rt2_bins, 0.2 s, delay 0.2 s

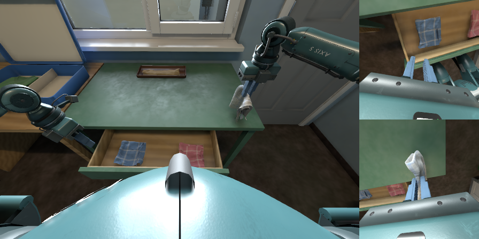R 511 -265 890, 0 0 -100, 1 -100 0, 9. L 338 329 806, -3 -26 -96, -41 -88 25, 22. Base. Head 0 50. Camera 106 0 1208, 65 0 -76, 0 -100 0

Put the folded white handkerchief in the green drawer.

0 124 130 135 128 128 128 253 122 133 129 118 122 112 205 128 128 128 128 128
